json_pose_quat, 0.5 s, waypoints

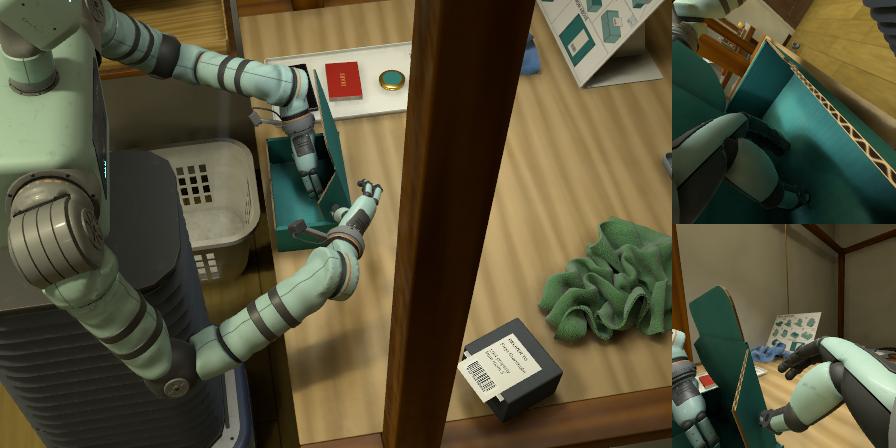R 471 -42 955, -10 84 -53, 87 33 37, 46, tips 9 11 104, 18 70 105, 4 70 105. L 426 117 815, 18 0 -98, -10 99 -2, 46, tips 10 -10 104, 17 -67 105, 4 -69 105. Base. Camera 309 -953 2082, 9 60 -79, 99 -17 -1
{"right": {"position": [0.471, -0.042, 0.955], "rotation": [0.282, -0.423, -0.765, -0.396], "gripper": 0.046, "thumb": [0.009, 0.011, 0.104], "index": [0.018, 0.070, 0.105], "middle": [0.004, 0.070, 0.105]}, "left": {"position": [0.426, 0.117, 0.815], "rotation": [0.091, -0.052, 0.994, -0.007], "gripper": 0.046, "thumb": [0.010, -0.010, 0.104], "index": [0.017, -0.067, 0.105], "middle": [0.004, -0.069, 0.105]}, "base": [0.000, 0.000, 0.000]}

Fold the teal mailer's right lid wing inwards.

{"right": {"position": [0.467, -0.020, 0.959], "rotation": [0.284, -0.422, -0.765, -0.395], "gripper": 0.050, "thumb": [0.016, 0.007, 0.105]}, "left": {"position": [0.426, 0.119, 0.806], "rotation": [0.089, -0.052, 0.995, -0.010], "thumb": [0.013, -0.010, 0.105], "index": [0.018, -0.069, 0.106]}}
